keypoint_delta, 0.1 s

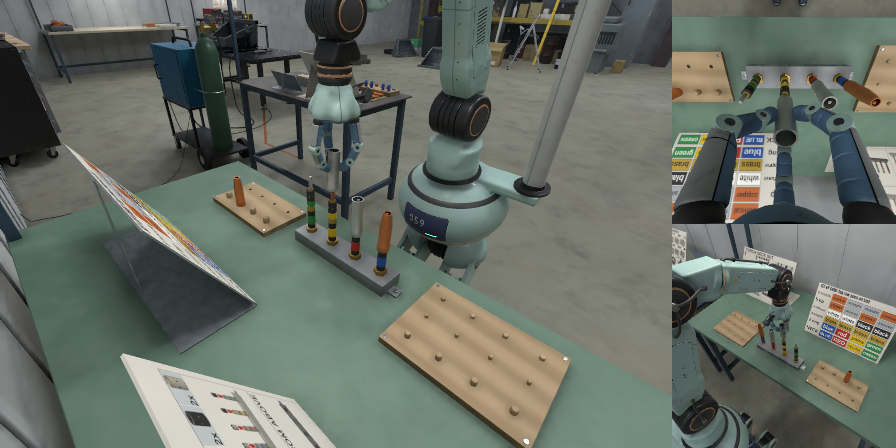R -2 270 615, -1 100 0, 27 0 -96, 19, tips 0 -16 147, 17 10 147, -14 9 146. Base. Camera 496, 1 56 83, 100 -2 0

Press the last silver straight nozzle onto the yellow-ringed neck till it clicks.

R500505500504500485496500514t500513494i482489489m515493492 B500500500
